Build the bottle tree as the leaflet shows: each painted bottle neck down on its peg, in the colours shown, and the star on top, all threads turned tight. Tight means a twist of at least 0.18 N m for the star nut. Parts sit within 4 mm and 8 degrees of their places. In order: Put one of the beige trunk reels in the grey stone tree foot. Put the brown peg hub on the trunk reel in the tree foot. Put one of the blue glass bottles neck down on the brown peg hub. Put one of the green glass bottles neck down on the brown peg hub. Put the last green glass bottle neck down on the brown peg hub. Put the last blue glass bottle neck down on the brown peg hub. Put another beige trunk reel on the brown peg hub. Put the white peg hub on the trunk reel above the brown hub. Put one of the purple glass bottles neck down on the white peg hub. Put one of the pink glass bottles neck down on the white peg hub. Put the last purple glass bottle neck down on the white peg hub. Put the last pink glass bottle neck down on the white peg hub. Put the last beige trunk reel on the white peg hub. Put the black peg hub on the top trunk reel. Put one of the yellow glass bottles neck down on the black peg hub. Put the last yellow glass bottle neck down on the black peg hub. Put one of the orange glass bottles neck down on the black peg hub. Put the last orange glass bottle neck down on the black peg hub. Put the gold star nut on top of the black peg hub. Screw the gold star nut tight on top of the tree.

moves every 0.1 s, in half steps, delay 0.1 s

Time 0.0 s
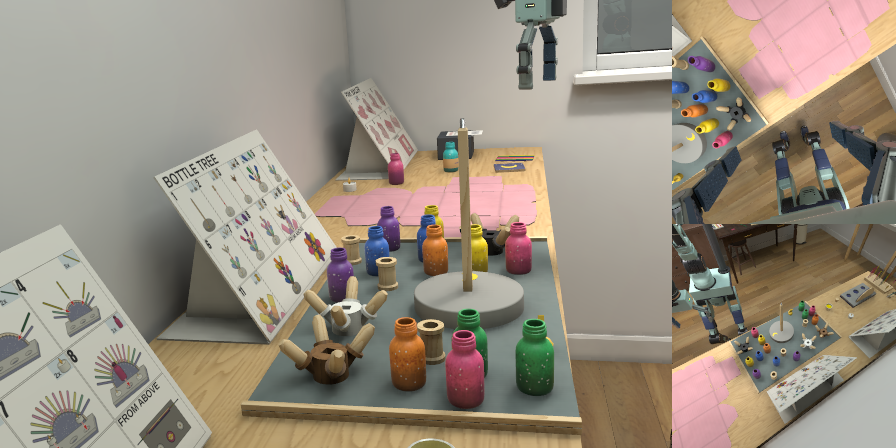C517 R599540599501600500555499584138e670445553

hold
R500494500
R500480500e500482500
R500464500e500464500
R500454500e500456500
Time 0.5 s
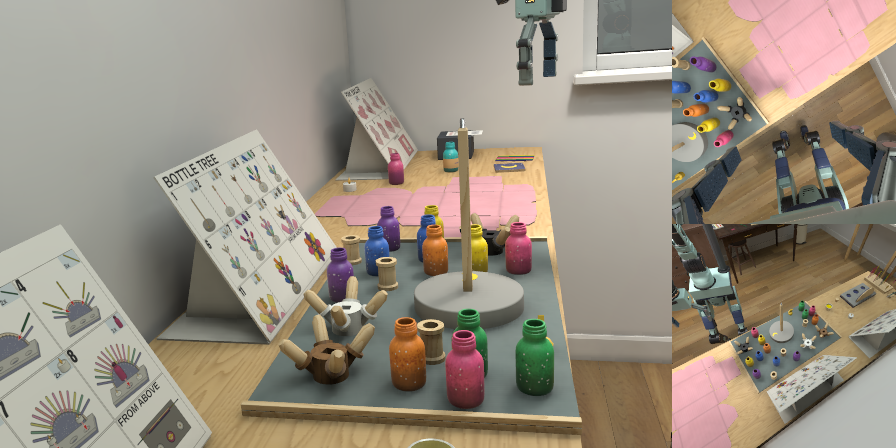C517 R599537599501600500555499584138e670444553

R500454500e500458500
R500460500e500460500
R500472500e497464501
Re497480501
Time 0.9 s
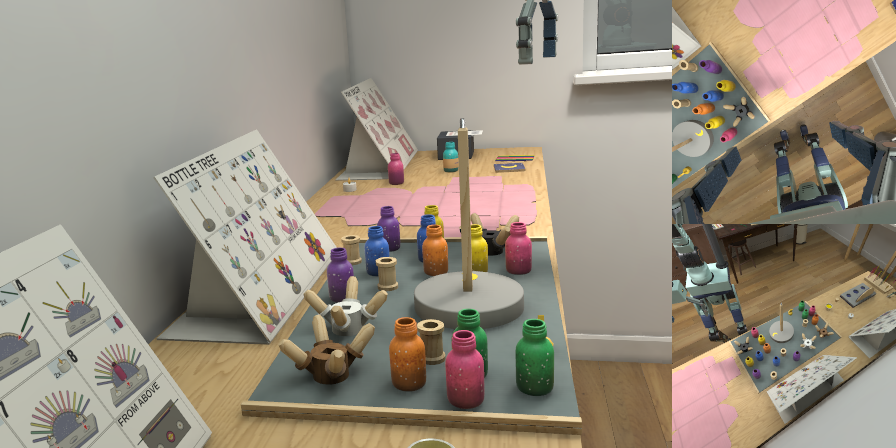C517 R599527599501600500555499584138e670435553

hold
hold
hold
hold
hold
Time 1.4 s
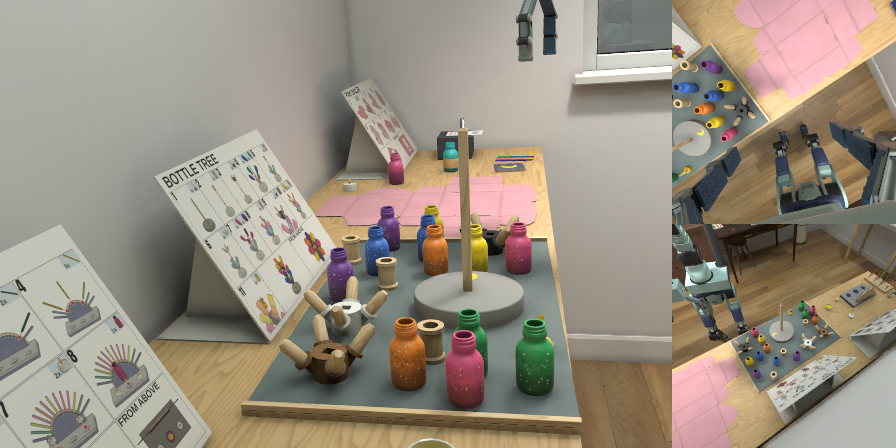C517 R599527599501600500555499584138e669432553

B499504500
B499510500
B498517500
B497522500
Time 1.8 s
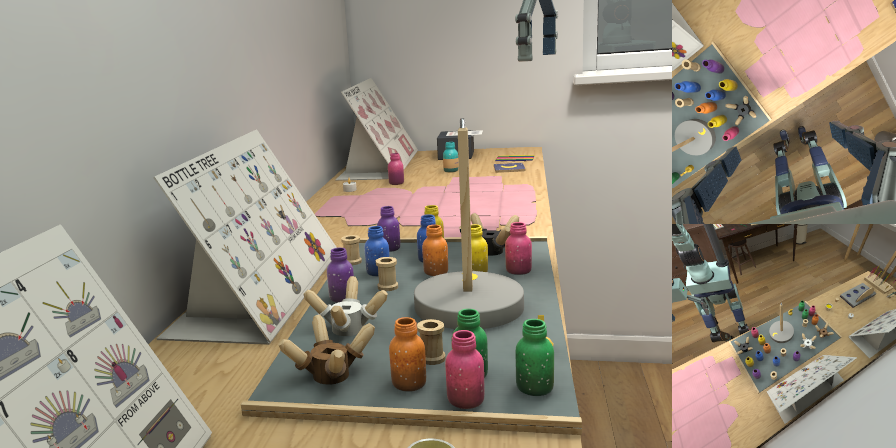C517 R598527597500600500555500584138e669432551

B496527500
B496531500
B495533500
B495534500
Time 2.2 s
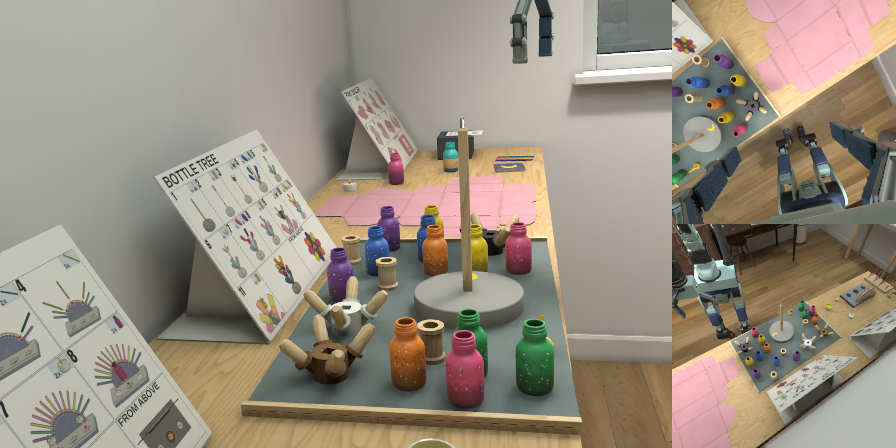C517 R593527586501600500555500584138e664432541

B495534500
B496534500
B496532500
B496529500
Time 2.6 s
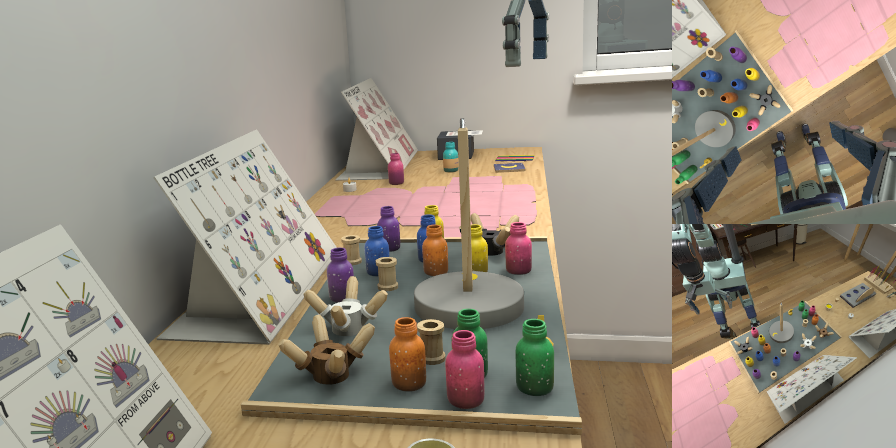C517 R586527572501600500555499584138e657432527

B496525500
B497519500
B498514500
B499508500
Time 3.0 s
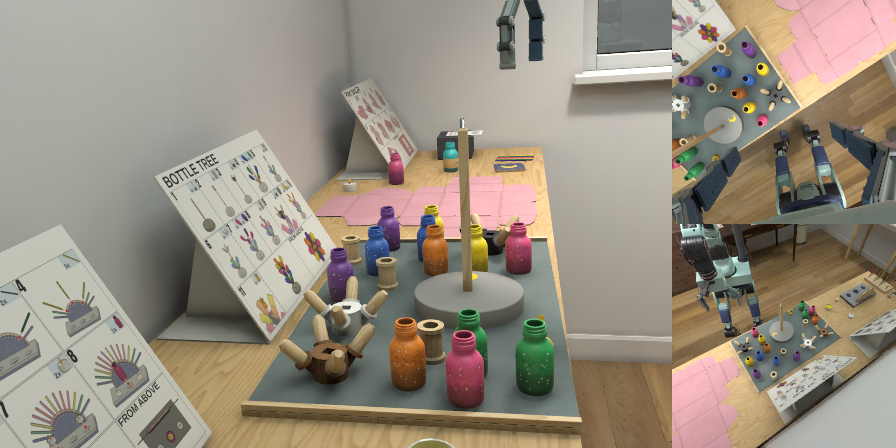C517 R582527562501600500555499584138e653432517

hold
hold
R500484500
R495470497499496502500
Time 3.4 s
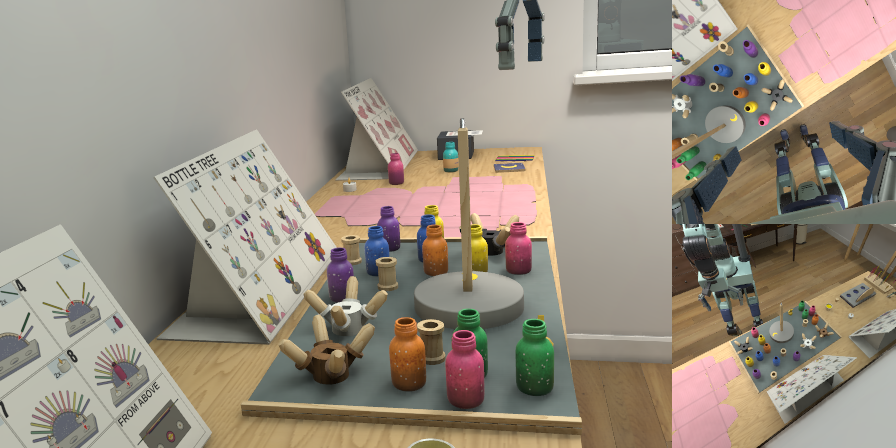C517 R582526562501600500555499584138e652432515

R477478491495480501500
R457500486491464504500
R435532480487450506500
R423558473485438510477
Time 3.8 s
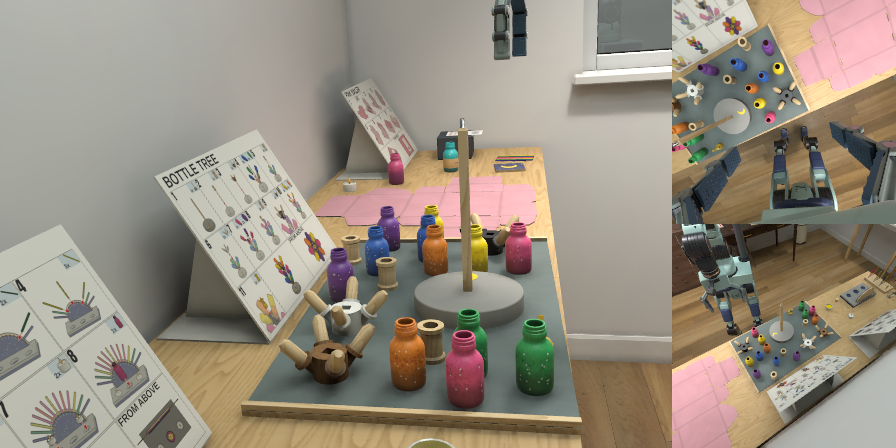C517 R575524559499600495538505592138e649433517

R414574468483432513500
R412580471483430518460
R414582472485430521460
R415580471486434524460
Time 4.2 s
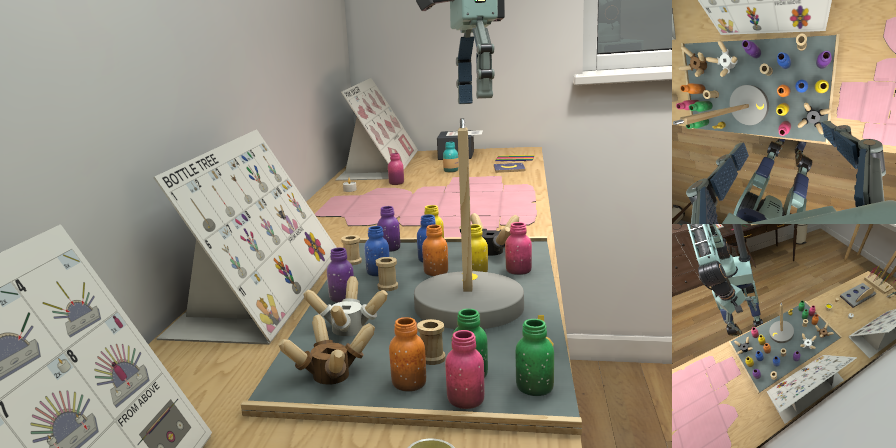C517 R557540553496598481487518597113e635441527

R414582468486434527460
R415586471488436528464
R417586472490438529500
R416588469490438533500
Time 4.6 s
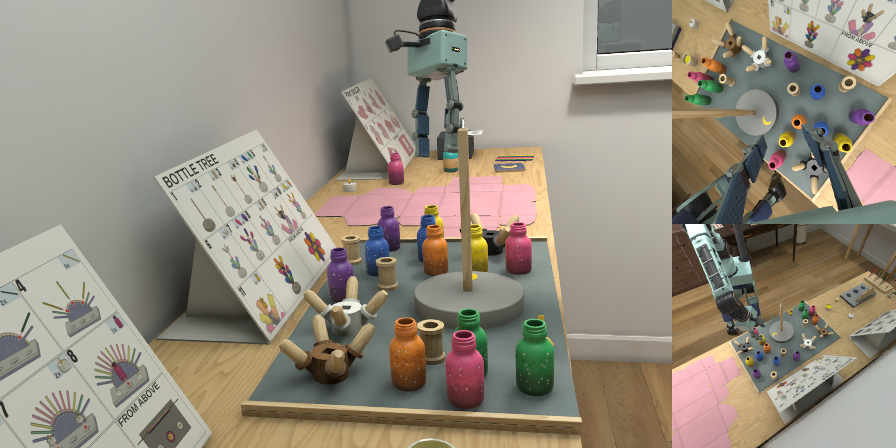C517 R538558547491594467439521576057e622455539

R420586471490442533500
R424586471492448533500
R434590470494456529500
R448588469496468523500
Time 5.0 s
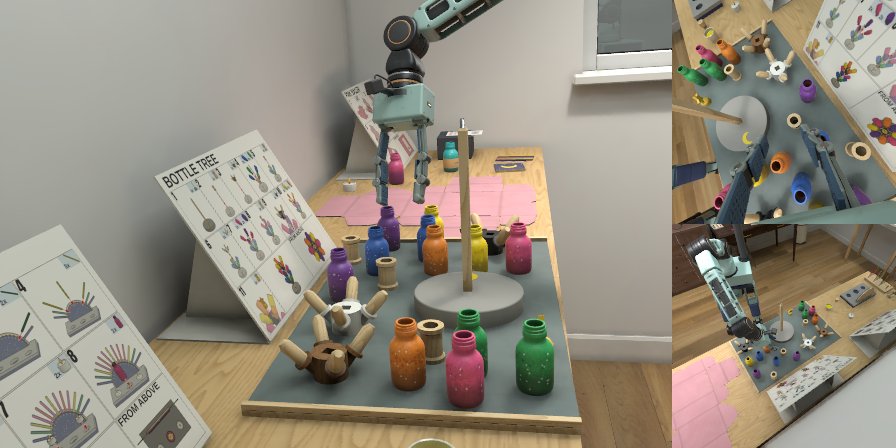C517 R521577540487589456410508542056e609477548

R469566477498484515500
R488542486
R497518494501500503500
hold
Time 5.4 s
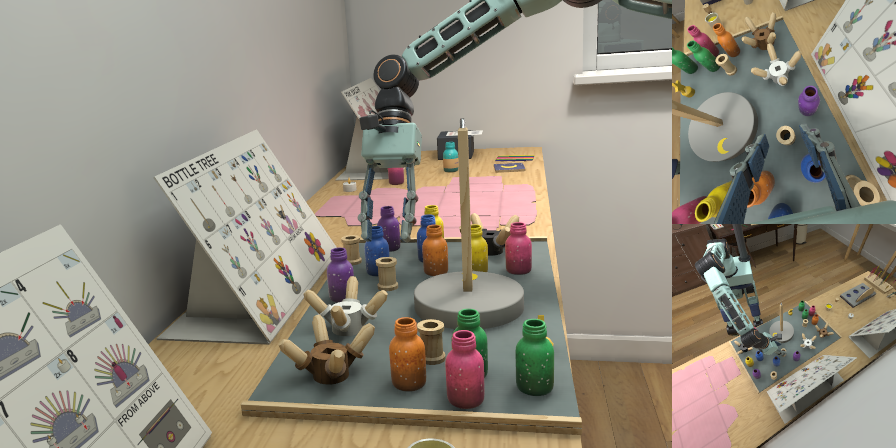C517 R516589536485587452405501531056e603490550

hold
hold
hold
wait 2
R499514497
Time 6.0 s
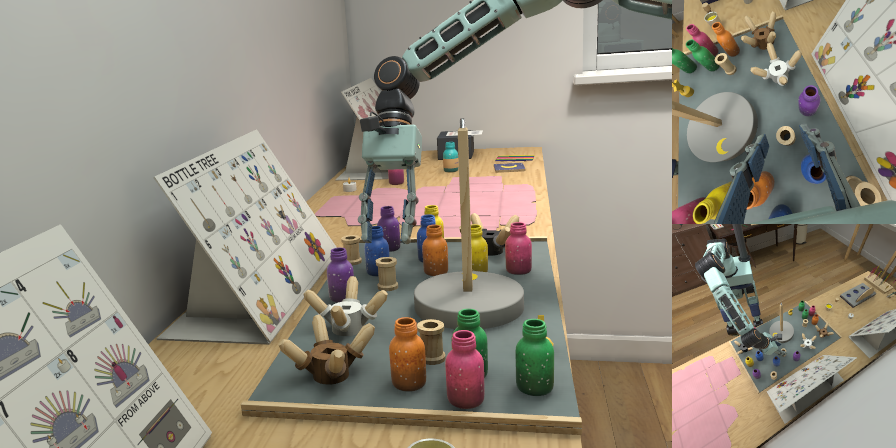C517 R516590536485587453405500531056e603490550

R499528495
R497542489
R496550486
R495542488
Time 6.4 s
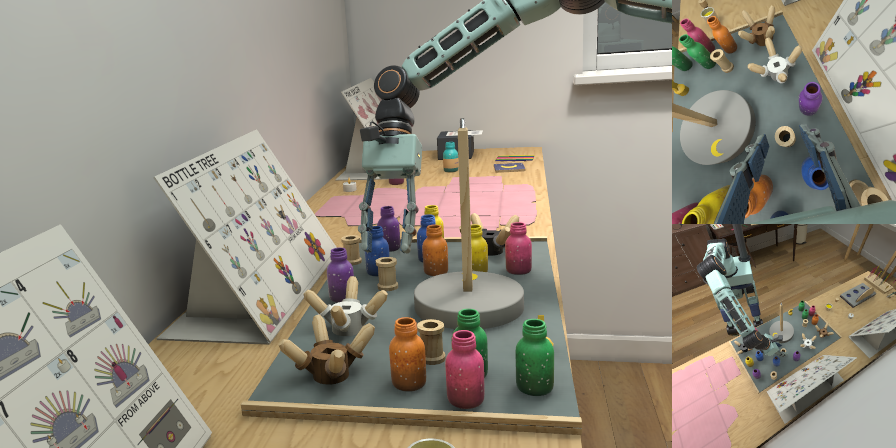C517 R516595534485587452405501531056e602494550

R497526494502500501471
R498512496
R499506497500500500500
hold
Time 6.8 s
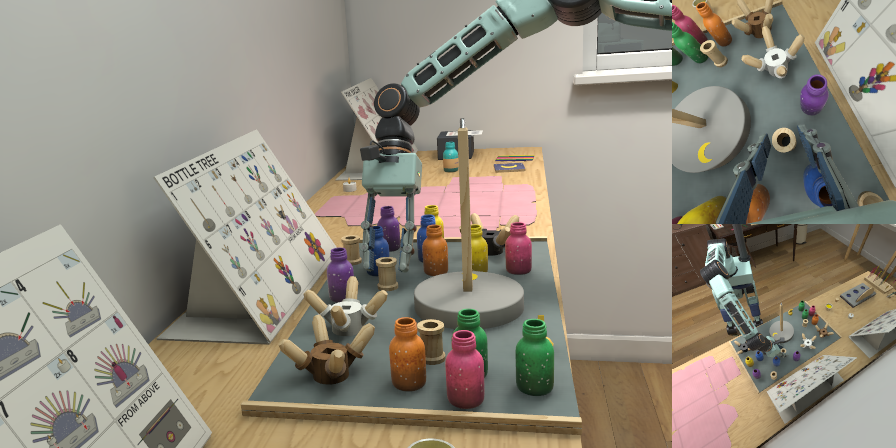C517 R515601532485587453405500531043e600497550

hold
hold
R500502500500500500492
R500494500
R501478498
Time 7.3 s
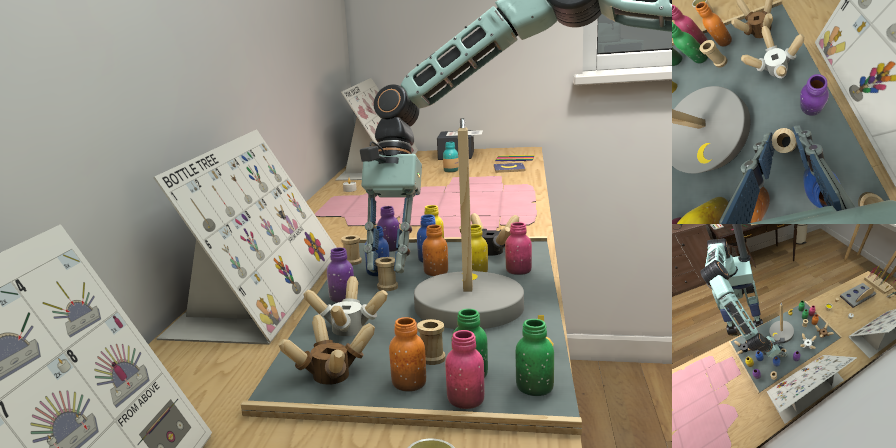C517 R515602532485587453405500531034e600498550

R505450496
R512422488
R521402480500498500500
R531390472500496500500
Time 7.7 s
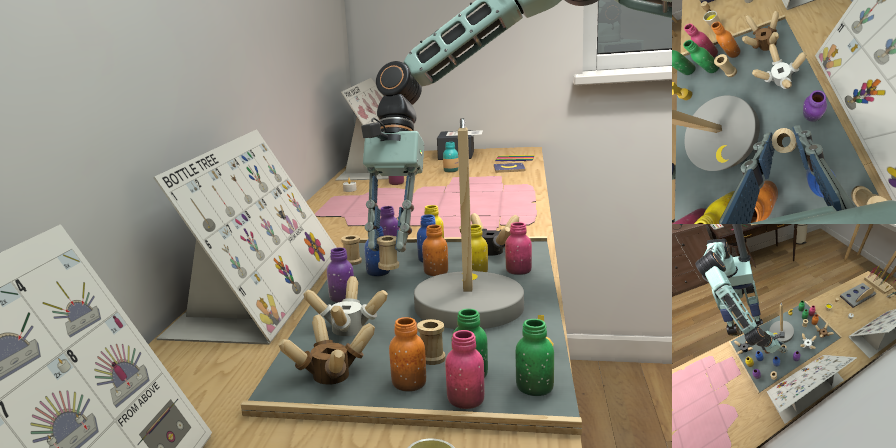C517 R516589531484587453405500531034e603489549

R536382466
R538386462499496497500
R538386462499494497500
R541384459498494499500
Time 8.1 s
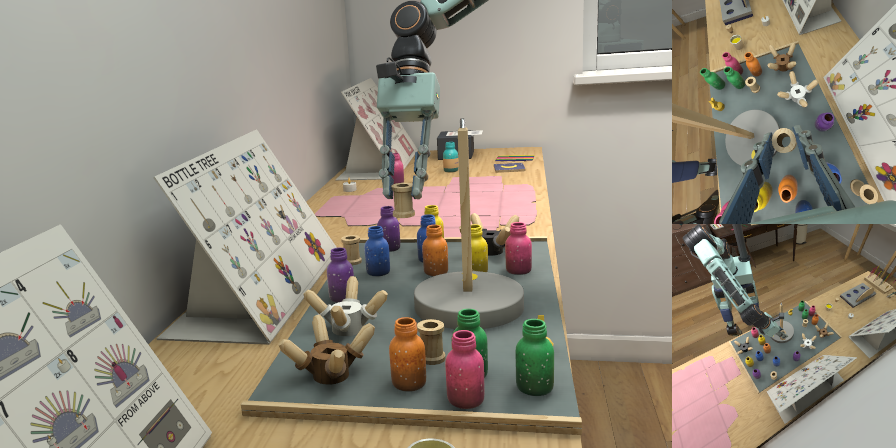C517 R524564523485587453404499529034e612469546

R542386460498494499500
R541388459
R543392458498496499500
R548394454498494499500
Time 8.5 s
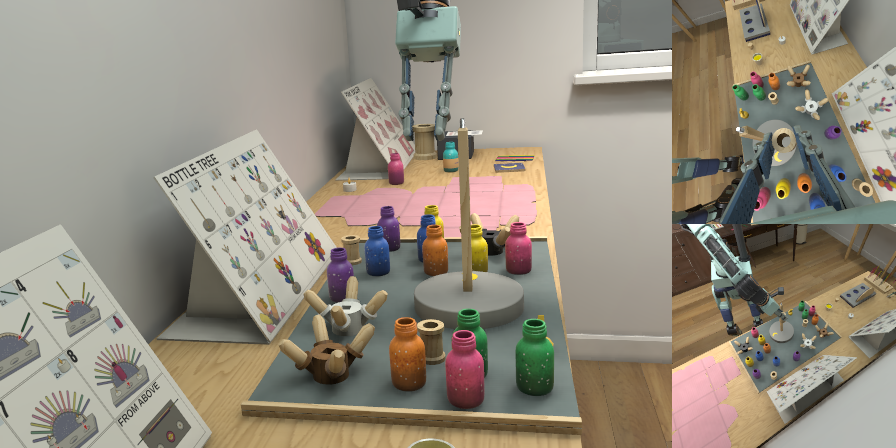C517 R533540515486587453404499526034e624453539

R549410457498494499500
R544436461498494496500
R533470471
R519504483e510490487
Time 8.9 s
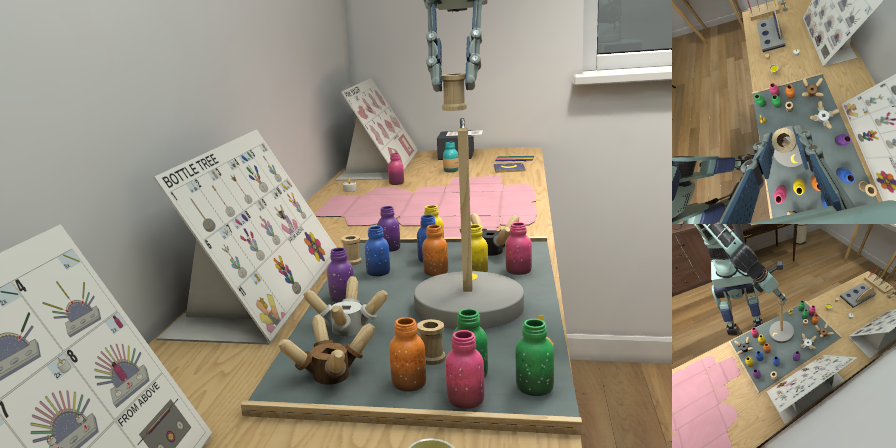C517 R543523506488587452403499523034e635443531

R509518493e501498494
hold
hold
hold
